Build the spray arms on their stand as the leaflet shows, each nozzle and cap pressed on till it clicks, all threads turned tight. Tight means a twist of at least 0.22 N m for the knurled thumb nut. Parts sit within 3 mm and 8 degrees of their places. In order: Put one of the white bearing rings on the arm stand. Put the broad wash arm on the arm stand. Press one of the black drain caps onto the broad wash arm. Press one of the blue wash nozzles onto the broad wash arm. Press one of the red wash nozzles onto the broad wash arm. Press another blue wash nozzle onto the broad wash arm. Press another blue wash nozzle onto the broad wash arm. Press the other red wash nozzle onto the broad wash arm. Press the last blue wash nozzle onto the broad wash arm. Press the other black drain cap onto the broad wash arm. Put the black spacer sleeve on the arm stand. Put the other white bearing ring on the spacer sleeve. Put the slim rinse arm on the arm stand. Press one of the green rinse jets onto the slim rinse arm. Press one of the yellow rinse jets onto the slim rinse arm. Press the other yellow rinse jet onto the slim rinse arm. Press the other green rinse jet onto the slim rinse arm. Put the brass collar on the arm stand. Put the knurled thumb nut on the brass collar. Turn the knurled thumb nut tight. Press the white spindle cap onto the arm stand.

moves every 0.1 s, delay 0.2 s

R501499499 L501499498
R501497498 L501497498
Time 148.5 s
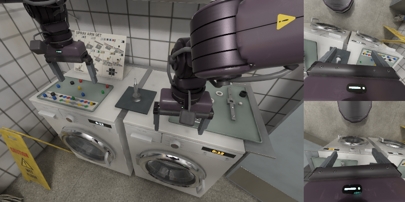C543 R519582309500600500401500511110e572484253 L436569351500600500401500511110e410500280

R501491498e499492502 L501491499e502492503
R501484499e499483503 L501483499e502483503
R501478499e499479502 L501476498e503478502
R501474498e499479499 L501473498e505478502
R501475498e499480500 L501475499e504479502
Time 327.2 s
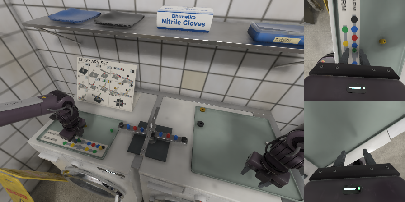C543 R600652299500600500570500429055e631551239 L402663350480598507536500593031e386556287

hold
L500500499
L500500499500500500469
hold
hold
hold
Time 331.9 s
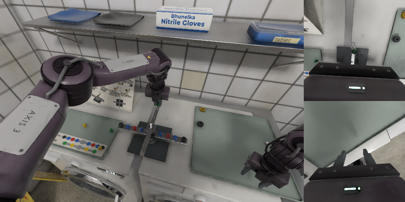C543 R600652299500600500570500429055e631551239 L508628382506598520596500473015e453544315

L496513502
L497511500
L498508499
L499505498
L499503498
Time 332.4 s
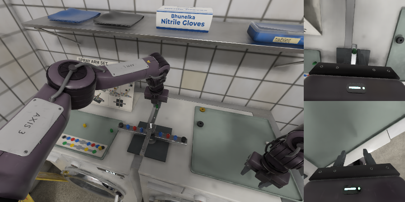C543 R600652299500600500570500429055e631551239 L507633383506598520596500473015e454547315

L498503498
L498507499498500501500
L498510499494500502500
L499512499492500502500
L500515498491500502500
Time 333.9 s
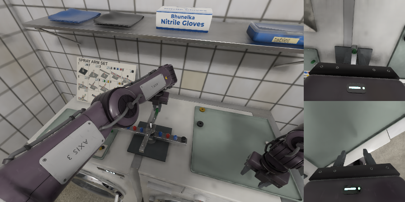C543 R600652299500600500570500429055e630551240 L507641384501600505596500473015e478559308

hold
hold
hold
L496502497503499499500e482485509
L496498496506499497500e463477516
L496491496508500497500
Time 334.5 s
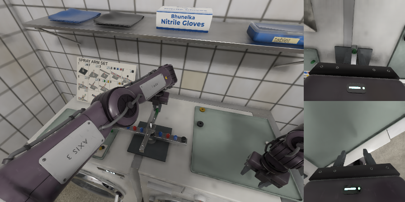C543 R600652299500600500570500429055e631551240 L507641384501600505596500473015e478559308

L496486497510501497500
L498481496508500497500
L499479495504500498500
L499480494
L498481493
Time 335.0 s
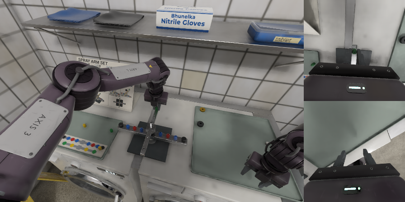C543 R600652299500600500570500429055e631551239 L507636382506598519596500473015e455547314

L497486494
L497492496499500500500
hold
L499500499
hold
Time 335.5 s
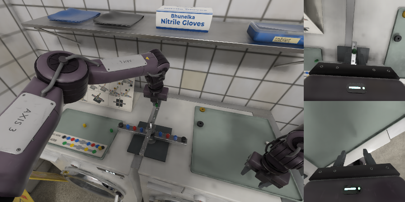C543 R600652299500600500570500429055e631551239 L506628381506598520596500473015e451542314

hold
L499500499
L500507502
L501513505
L501512504
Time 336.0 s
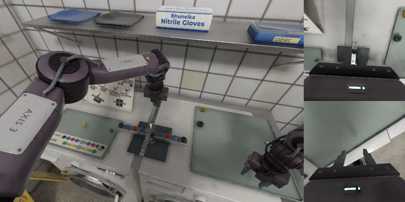C543 R600652299500600500570500429055e631551239 L506629381506598520596500473015e452542314

L500507500
L498504498
L497504498
L497504498
L498505499500500501500
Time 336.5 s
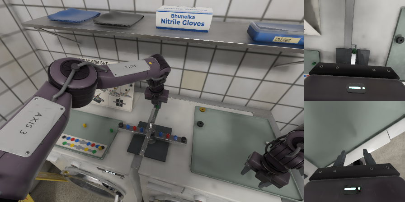C543 R600652299500600500570500429055e630551239 L507634383506598520596500473015e455546314

L499508499497500502500
L499512499493500502500
L499515499491499502500
L499514499492500502500
L500509499495500502500
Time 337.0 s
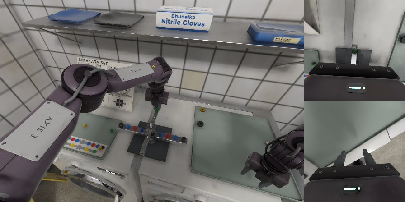C543 R600652299500600500570500429055e631551239 L507639383504599514596500473015e463550313

L500506498
L499507497499501500500
hold
hold
hold
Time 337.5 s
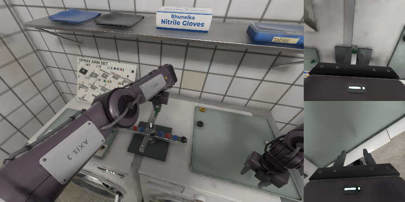C543 R600652299500600500570500429055e631551241 L507641384501600505596500473015e478560308

hold
L499506496
hold
L499505496
hold
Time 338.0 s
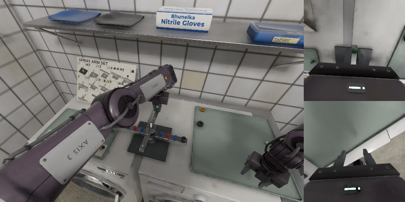C543 R600652299500600500570500429055e631551240 L507641384501600505596500473015e478560308

hold
L499505496
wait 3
L499504496
hold
L498504495
hold
hold
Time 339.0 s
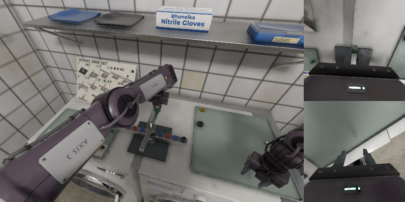C543 R600652299500600500570500429055e631551240 L507642384501600505596500473015e478560308

L497503495
hold
L497504496
hold
L497504497
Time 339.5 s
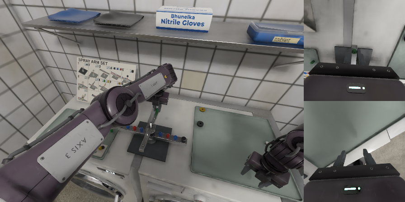C543 R600652299500600500570500429055e630551240 L507642383501600505596500473015e477559308

L497504496
hold
hold
hold
hold
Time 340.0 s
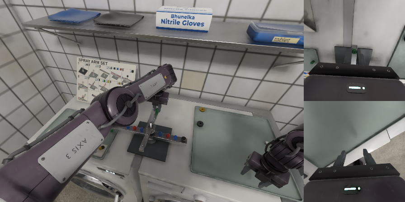C543 R600652299500600500570500429055e630551240 L507642384501600505596500473015e477559308

hold
L497504495500500499500
L497505496
L497506496499499498500
L498507496
L498508496500500499500
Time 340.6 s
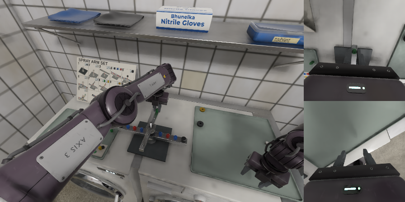C543 R600652299500600500570500429055e630551240 L507642384503600505596499473015e477559309

L498508496500501499500
L498508496500500498500
L498509496
L499509496
L498509496499500499500
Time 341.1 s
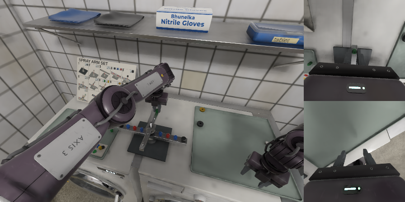C543 R600652299500600500570500429055e631551240 L507643384505600505596496474015e475560310

L498509496
L498509496
L498509496500501499500
L498509496
L498510495499500498500
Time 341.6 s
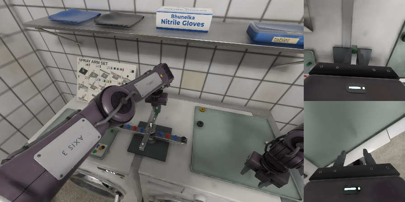C543 R600652299500600500570500429055e631551241 L507643384506600505596495473015e475560310

hold
hold
L498509495499500499500
hold
L498509496
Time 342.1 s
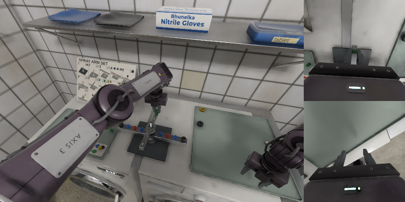C543 R600652299500600500570500429055e630551240 L507644384508600505596494473015e474560310

L499509496500500499500
hold
L498509495
L498510495
L498509495499501499500
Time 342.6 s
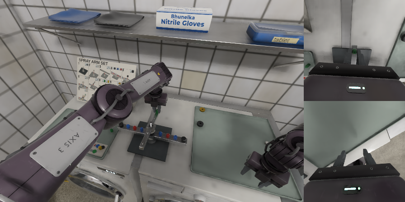C543 R600652299500600500570500429055e631551241 L507644384509599505596493473015e473560311

L498509495
L498509495499500499500
hold
L499509495500500499500
L499509495
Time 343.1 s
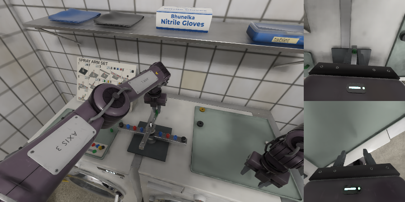C543 R600652299500600500570500429055e631551240 L507644384510599505596492472015e472560311

L498509496
L498509496
L498509496
hold
L498509496
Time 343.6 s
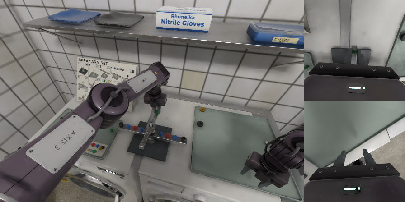C543 R600652299500600500570500429055e630551240 L507645384511599505596491472015e471560311

L498510496500500499500
hold
hold
hold
L498509496499501499500
hold
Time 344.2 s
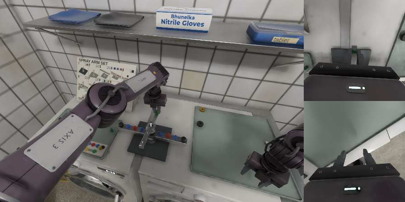C543 R600652300500600500570500429055e630551241 L507645384512599506595490472015e470560312

L498509495
L498509495500500499500
hold
hold
L498509495
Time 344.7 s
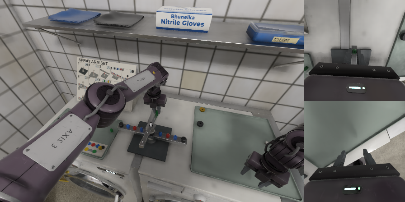C543 R600652299500600500570500429055e630551240 L507646384513599505595489471015e468560312

L498509496499500499500
hold
L499509496500500499500
L498500498500500500500
hold
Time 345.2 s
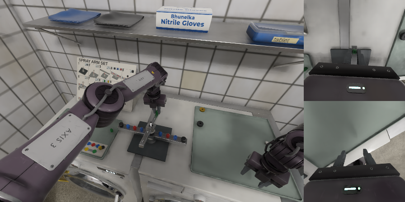C543 R600652299500600500570500429055e630551241 L507646384514599505595489470015e468560312

hold
L498502498
hold
L497502497
L497498496502499500500
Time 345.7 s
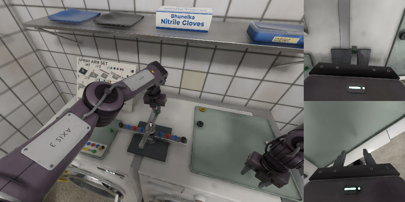C543 R600652299500600500570500429055e630551240 L507645383513599505595489470015e468559312

L499490497505498500500
L500485497506498499500
L500484496506499499500
L501484496505499500500
L500487495504498501515
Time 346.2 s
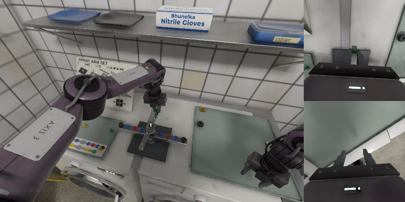C543 R600652299500600500570500429055e631551239 L508642383513598512595491471015e457555314

L499493496
L497496494500499501500
L493495485499500502500
L486492475498500502500
L475489466497500502500
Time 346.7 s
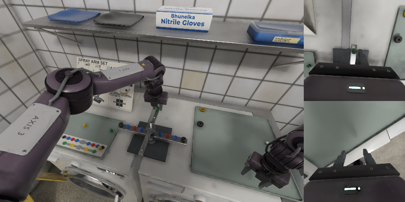C543 R600652299500600500570500429055e630551239 L508637382511598519596494473030e450552315

L464488464497500502500
L456490468497500503500e458483493
L452495473497500503500e460482490
L450503476497500503500
L450510477496500503500
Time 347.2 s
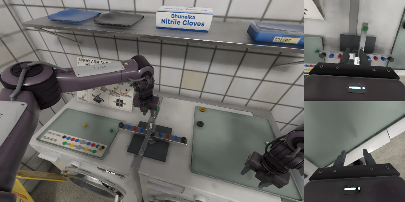C543 R600652299500600500570500429055e631551239 L493632366507599515596497473030e430546314

L451515478496500502500
L452519478497500501500
L453522479497500501500
L454523479496500501500
L455524480496500501500
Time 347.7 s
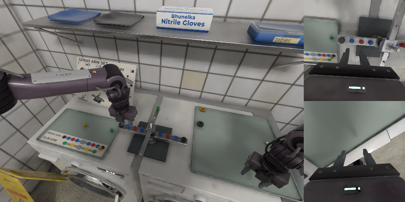C543 R600652299500600500570500429055e631551239 L467638354503600509596500473030e408546306

L456525480497500501500
L457525480497500501500
L460523481497500501500
L469517485
L480512490498500500500
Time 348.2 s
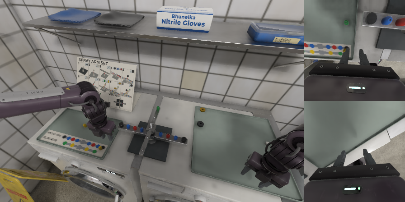C543 R600652299500600500570500429055e631551239 L443651343501600503596500473030e393551295

L491505495
hold
hold
hold
L499499499
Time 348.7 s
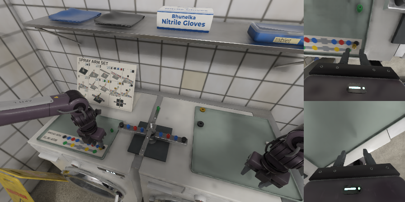C543 R600652299500600500570500429055e631551240 L434657339501600500596499473030e388553290

hold
L499499500
hold
hold
hold
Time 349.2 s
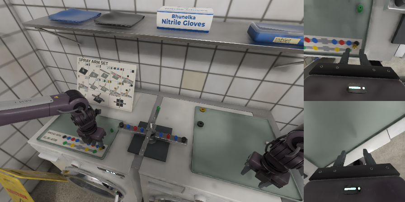C543 R600652299500600500570500429055e631551240 L433657339501600500596499473030e388553290

L500508499501500501500
L501516500
L500518500
L500516500
L499512499
L500507498
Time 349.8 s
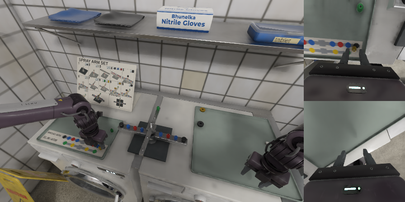C543 R600652299500600500570500429055e631551240 L434662339500600500596500473030e390556292

L500503498
hold
hold
L500499500500500500470
hold
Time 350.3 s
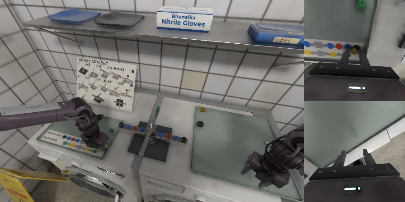C543 R600652299500600500570500429055e631551240 L434666339500600500596500473030e391557293

hold
hold
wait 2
L500498499
L501491500
L506483501
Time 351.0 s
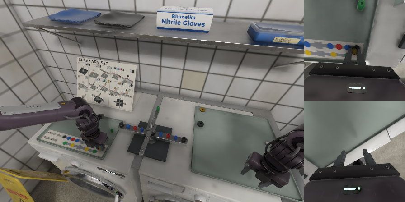C543 R600652299500600500570500429055e631551240 L434666339500600500596500473015e391557293

L519477506
L533474512
L541473516e528489525
L544475517
L544475517
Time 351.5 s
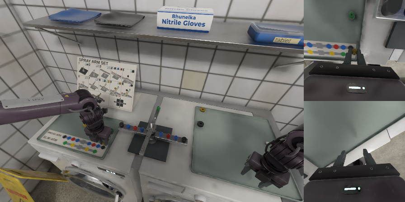C543 R600652299500600500570500429055e631551240 L442657343500600501596500473015e395554296

L544476516
L545476516e542483521
L544477516e545483519
L544477517e546482515
L545478517e549483512
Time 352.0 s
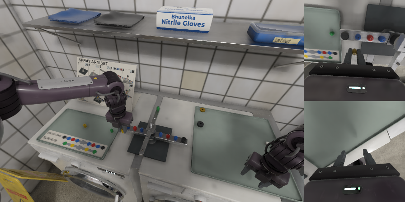C543 R600652299500600500570500429055e631551239 L467644352500600500596500473015e413548308

L544477518
L543478516e551489505
L542480516e556491502
L538483515e553497499
L526493509
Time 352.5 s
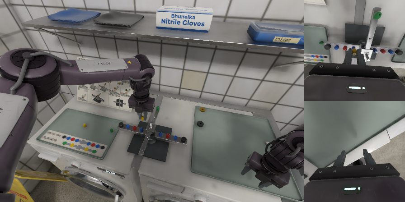C543 R600652299500600500570500429055e631551239 L491631362500600500596500473015e438539314

L513502504
L503504501
hold
hold
hold
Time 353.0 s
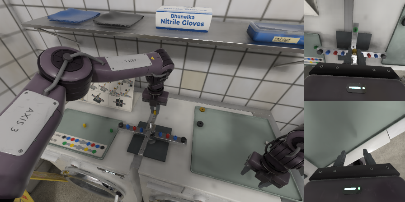C543 R600652299500600500570500429055e630551239 L504628367500600500596500473015e454539314

hold
hold
L498504498
L496511497
L496513497
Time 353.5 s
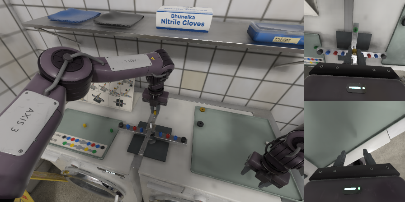C543 R600652299500600500570500429055e630551239 L504628367500600500596500473015e454539314

L498510498
L499507498
L499505498
L499504499
L499503499
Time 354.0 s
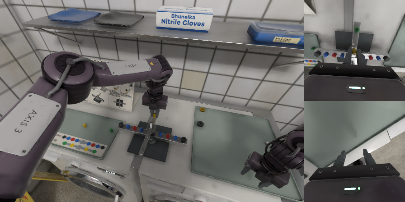C543 R600652299500600500570500429055e631551239 L503634367500600500596500473015e454542314

L498505498498500500500
L498509499495500501500
L499510499492501502500
L500508498492501503500
L500505497495500502500
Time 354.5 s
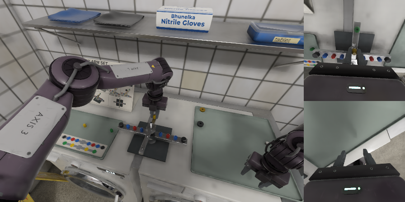C543 R600652299500600500570500429055e631551239 L503637367499600497596500473015e458545314

L500506497
hold
hold
hold
hold
